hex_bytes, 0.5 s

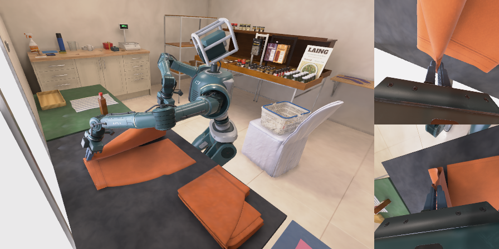R -116 493 963, -16 97 20, 62 26 -74, 4. L -445 601 675, -41 91 -4, 61 25 -75, 7. Base. Camera 1487, 2 51 86, 100 -5 0

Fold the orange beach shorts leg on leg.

800800800800800800F0D800800800800800800F675D5A91800
